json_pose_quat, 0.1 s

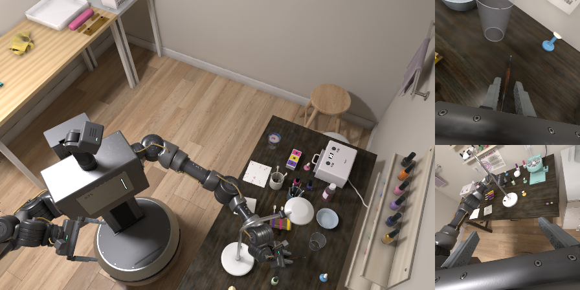R 367 -97 450, 41 69 -60, 68 -66 -31, 110. L 743 526 25, 36 61 -71, 86 -51 1, 26. Base. Camera 910 42 1583, -46 31 -83, 58 82 -2
{"right": {"position": [0.367, -0.097, 0.450], "rotation": [0.295, -0.847, -0.285, -0.339], "gripper": 0.110}, "left": {"position": [0.743, 0.526, 0.025], "rotation": [0.188, -0.802, -0.458, -0.334], "gripper": 0.026}, "base": [0.000, 0.000, 0.000]}

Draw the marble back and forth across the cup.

{"left": {"position": [0.741, 0.524, 0.016], "rotation": [0.187, -0.802, -0.458, -0.335]}}
